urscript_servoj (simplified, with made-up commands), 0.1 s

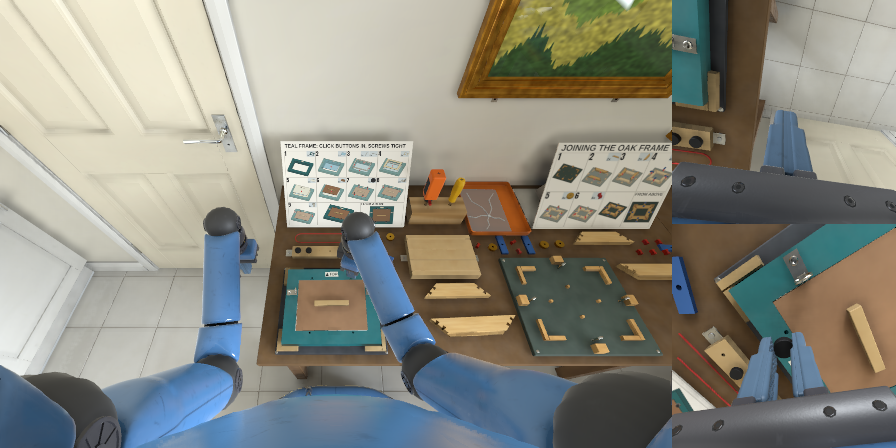R joints -22 13 92 0 -104 -48, 481 -51 79, 1 0 -100, -94 34 -1, 19. L joints 6 8 101 0 -109 -6, 480 256 97, 0 0 -100, 0 100 0, 0. Torso joints 711. Base. Head 0 55. Camera 102 0 856, 57 0 -82, 0 -100 0
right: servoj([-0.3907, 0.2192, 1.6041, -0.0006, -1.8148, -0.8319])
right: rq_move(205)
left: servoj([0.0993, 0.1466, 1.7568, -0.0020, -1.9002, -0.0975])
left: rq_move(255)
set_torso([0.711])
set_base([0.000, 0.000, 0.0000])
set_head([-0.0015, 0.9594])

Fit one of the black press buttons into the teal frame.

right: servoj([-0.4408, 0.0995, 1.7556, 0.0019, -1.8537, -0.7810])
right: rq_move(255)
set_head([-0.0036, 0.9602])
